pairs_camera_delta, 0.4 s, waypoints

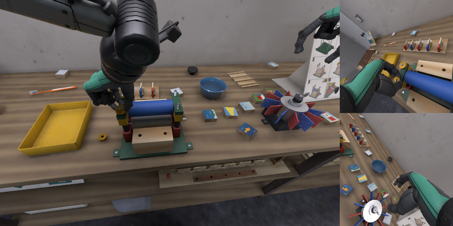R 397 -166 383, -2 70 72, -53 -62 58, 57, tips 15 11 125, 24 82 126, 6 83 126, -10 40 66, -21 40 59. L -120 -15 352, -3 70 72, 82 43 -38, 11, tips 20 -37 122, 24 -59 124, 6 -66 125, -10 -40 61, -21 -39 55. Base. Head -7 36. Camera 392, 2 -70 -71

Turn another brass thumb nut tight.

R: position x=+0 y=+0 z=-1 rotation rx=+0.1 ry=+0.0 rz=+0.0 grip=+1 thumb thumb_x=+0 thumb_y=-1 thumb_z=+0 middle middle_x=+0 middle_y=+0 middle_z=+0 ring ring_x=+0 ring_y=+0 ring_z=+0 little little_x=+0 little_y=+0 little_z=+0 | L: position x=-2 y=+1 z=-2 rotation rx=-0.5 ry=+6.1 rz=+6.3 grip=-11 thumb thumb_x=-6 thumb_y=-18 thumb_z=-8 index index_x=-2 index_y=+7 index_z=-2 middle middle_x=+0 middle_y=+13 middle_z=-5 ring ring_x=+0 ring_y=-1 ring_z=-3 little little_x=+0 little_y=-1 little_z=-3 | base forward=+0 left=+0 turn_left=+0.0 | head pan=-0.1 tilt=+0.0
